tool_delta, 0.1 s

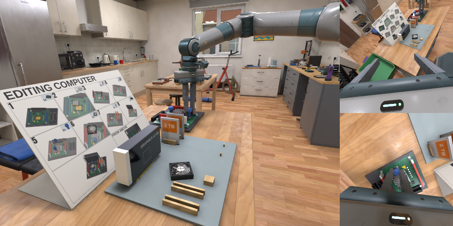R 80 254 813, 0 100 0, -87 0 -49, 23. L -3 9 -2, -36 62 70, 93 19 30, 128. Base. Camera 337, -1 32 95, 100 3 0

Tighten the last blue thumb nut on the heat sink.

R501500500500500572477 L500500499500500500500 B500500500
